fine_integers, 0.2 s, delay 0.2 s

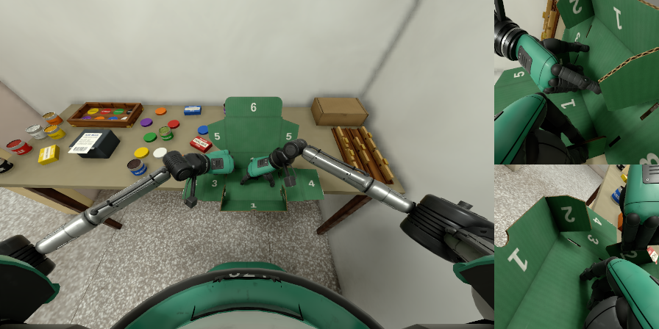R 429 -38 794, 0 0 -100, 8 100 0, 71, tips 15 -12 122, 15 105 124, 6 44 75, -10 40 66, -21 39 60. L 472 83 845, 60 6 -80, -10 99 0, 0, tips 15 -38 124, 17 -50 125, 6 -45 63, -10 -43 56, -22 -41 51. Base. Head 0 49. Camera 106 0 1346, 60 0 -80, 0 -100 0
42900,-3766,79372,-1251,-31369,-2,7121,1530,-1193,12209,1537,10492,12363,621,4363,7463,-1007,3996,6628,-2133,3920,5968,47160,8270,84540,-1297,24910,419,0,1491,-3831,12359,1679,-5028,12504,640,-4475,6287,-989,-4292,5556,-2173,-4147,5053,0,0,0,-5,8539

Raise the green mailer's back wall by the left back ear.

42884,-4237,77745,-1362,-31276,668,5607,1429,-789,12282,1458,9108,12746,619,4367,7468,-1015,3997,6637,-2060,3923,5975,45295,8251,83157,-1332,25422,470,0,1868,-5481,11782,2038,-3162,11646,641,-4476,6276,-1004,-4273,5559,-2135,-4148,5059,-3,-1,-1,-32,8539
